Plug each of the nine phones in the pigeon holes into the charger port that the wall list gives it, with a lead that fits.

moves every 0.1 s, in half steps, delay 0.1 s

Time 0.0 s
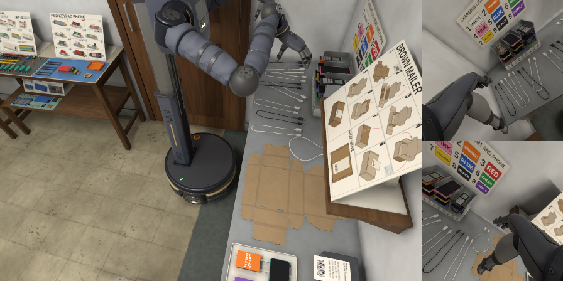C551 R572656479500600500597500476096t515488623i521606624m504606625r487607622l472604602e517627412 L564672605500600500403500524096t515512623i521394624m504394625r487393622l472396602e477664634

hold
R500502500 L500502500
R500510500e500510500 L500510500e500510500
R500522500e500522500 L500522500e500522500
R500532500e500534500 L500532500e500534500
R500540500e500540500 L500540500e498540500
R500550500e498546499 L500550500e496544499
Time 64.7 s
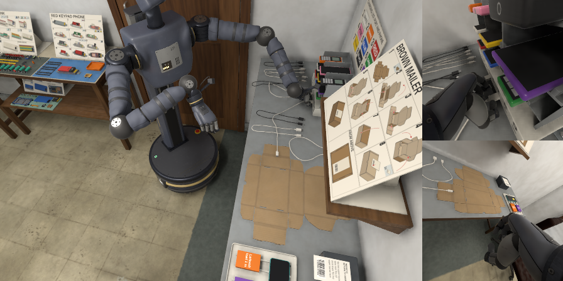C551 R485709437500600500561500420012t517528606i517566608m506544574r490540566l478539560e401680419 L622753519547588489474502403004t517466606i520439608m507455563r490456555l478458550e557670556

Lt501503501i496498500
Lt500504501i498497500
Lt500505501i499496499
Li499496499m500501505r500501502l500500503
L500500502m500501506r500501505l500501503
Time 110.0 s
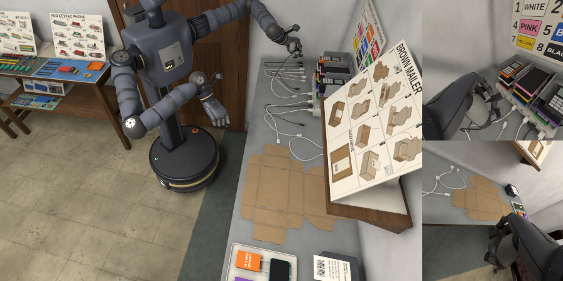C551 R496709444500600500569500427012t517528606i517566608m506544574r490540566l478539560e414680417 L600692544543585469442500419005t519468607i518442609m506455563r490457556l478458550e543656616

L469408458500522500500t502485491i503515490m500500499e505478488
L469410458500524500500t501490494i502511493r500499499e505474486
L469412456498524499500
L466412453498522499500i502511494
L465416449498522499500m500500501r500500501
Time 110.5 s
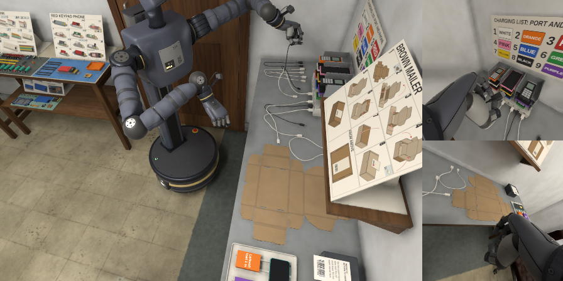C551 R496709444500600500569500427012t517528606i517566608m506544574r490540566l478539560e414680417 L591668533537584460426500433005t520468607i518442609m506455562r490456555l478458550e544649613

L462420443498524499500
L459426440498524499500
L458432436498524499500
L455438431498524499500
L452442427498524499500t500489494i502512493e502452454
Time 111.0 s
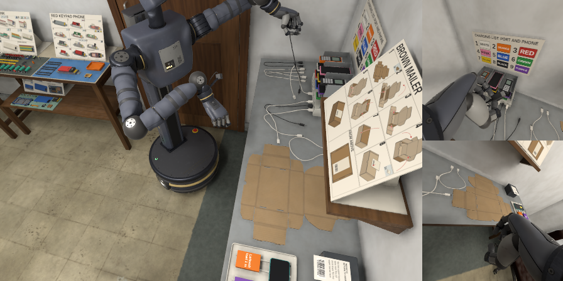C551 R496709444500600500569500427012t517528606i517566608m506544574r490540566l478539560e414680417 L580648516528583451413500451005t520468607i518442609m506455563r490457556l478458550e547639603

L451446425498524499500t500487493i503514492
L451448425496522499500t501485492i504516490
L452450429496522499500t501483490i504517488
L461458441498518499500t501481489i504519487
L471470457498512499500t501479487i505520485
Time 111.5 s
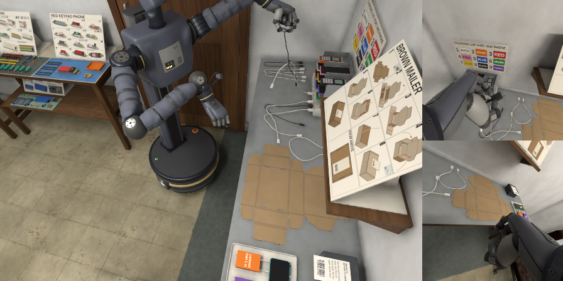C551 R496709444500600500569500427012t517528606i517566608m506544574r490540566l478539560e414680417 L567634496518581445405500470005t520468607i518442609m506455563r490457556l478458550e547628590

L485486479498506500500
L495496495
hold
hold
hold
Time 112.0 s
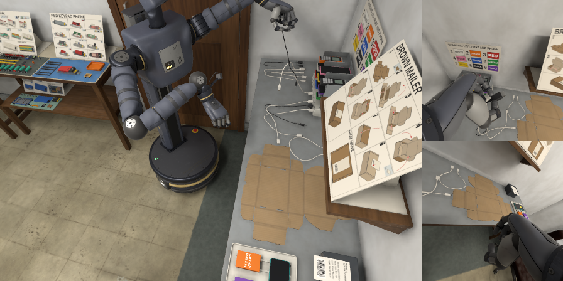C551 R496709444500600500569500427012t517528606i517566608m506544574r490540566l478539560e414680417 L564631492515581443404500474005t520468607i518442609m506455563r490457556l478458550e547625586

hold
hold
L500500500
hold
hold
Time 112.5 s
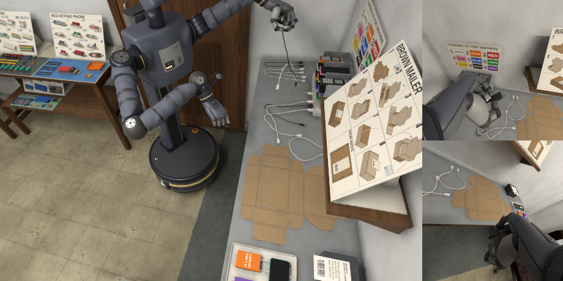C551 R496709444500600500569500427012t517528606i517566608m506544574r490540566l478539560e414680417 L564632492516581443404500474005t520468607i518442609m506455563r490457556l478458550e547625586

hold
hold
hold
hold
hold
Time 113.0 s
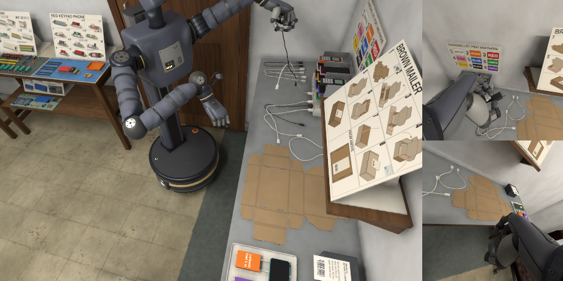C551 R496709444500600500569500427012t517528606i517566608m506544574r490540566l478539560e414680417 L564632492516581443404500474005t520468607i518442609m506455563r490457556l478458550e547625586

hold
hold
hold
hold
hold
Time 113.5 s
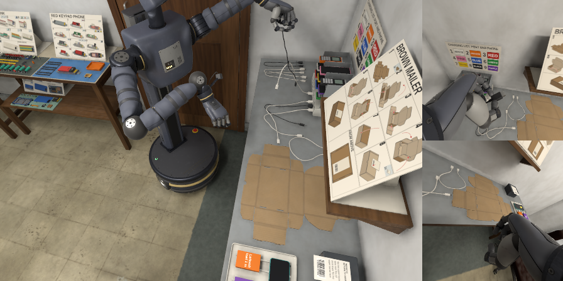C551 R496709444500600500569500427012t517528606i517566608m506544574r490540566l478539560e414680417 L564632492516581443404500474005t520468607i518442609m506455563r490457556l478458550e547625586

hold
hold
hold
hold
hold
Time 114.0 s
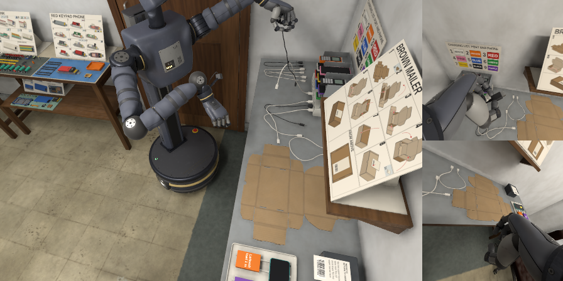C551 R496709444500600500569500427012t517528606i517566608m506544574r490540566l478539560e414680417 L564632492516581443404500474005t520468607i518442609m506455563r490457556l478458550e547625586

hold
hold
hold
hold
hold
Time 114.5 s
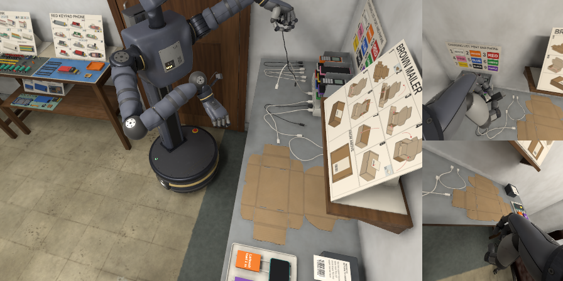C551 R496709444500600500569500427012t517528606i517566608m506544574r490540566l478539560e414680417 L564632492516581443404500474005t520468607i518442609m506455563r490457556l478458550e547625586

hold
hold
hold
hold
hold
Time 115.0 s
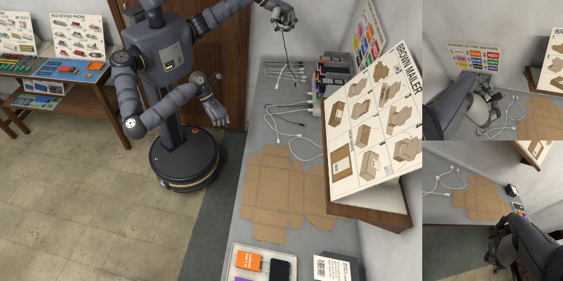C551 R496709444500600500569500427012t517528606i517566608m506544574r490540566l478539560e414680417 L564632492516581443404500474005t520468607i518442609m506455563r490457556l478458550e547625586

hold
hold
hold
L494498473
L487498444
L482500422500502498500
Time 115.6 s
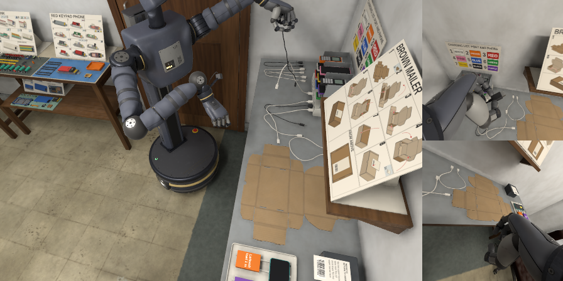C551 R496709444500600500569500427012t517528606i517566608m506544574r490540566l478539560e414680417 L564631490515581443404500474005t520468607i518442609m506455563r490457556l478458550e547624584

L478500415e492474430
L478498415498500500500e487474427
L479498419498500500500e484478426
L479498419
L478498417498500499500
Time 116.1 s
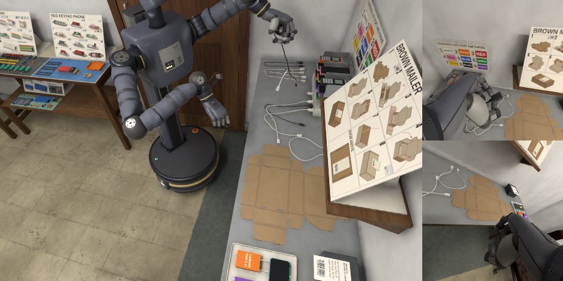C551 R496709444500600500569500427012t517528606i517566608m506544574r490540566l478539560e414680417 L559632469515581443403500475005t520468607i518442609m506455563r490457556l478458550e544618565

L480500416
L480498416
L478498417498502499500
L478500417
L478500417
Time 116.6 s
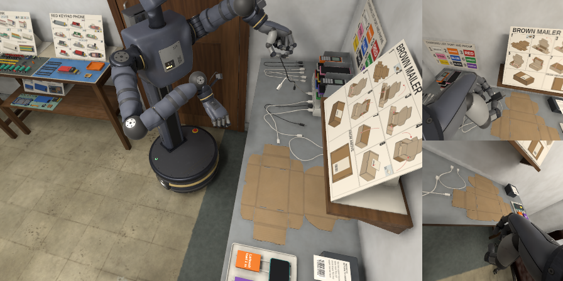C551 R496709444500600500569500427012t517528606i517566608m506544574r490540566l478539560e414680417 L553631446515580442403500475005t520468607i518442609m506455563r490457556l478458550e537616544

L478500417498500500500
L479498419
L481498420498500499500
L482498432
L486498448
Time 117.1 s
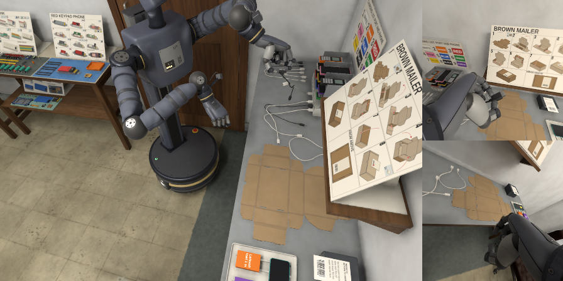C551 R496709444500600500569500427012t517528606i517566608m506544574r490540566l478539560e414680417 L548632424515579441403500475005t519468607i518442609m506455563r490457556l478458550e524617523

L491496471
L493496489
hold
hold
hold
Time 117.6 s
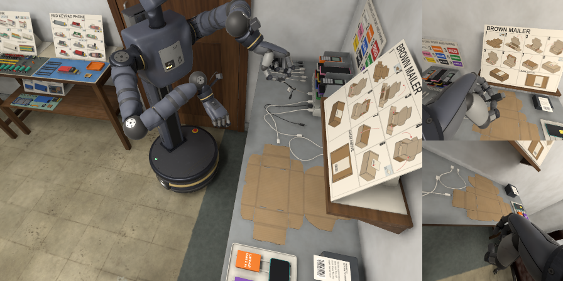C551 R496709444500600500569500427012t517528606i517566608m506544574r490540566l478539560e414680417 L546632416515579441403500475005t518467607i518441610m506455563r490457556l478458550e518619516

hold
hold
hold
hold
hold
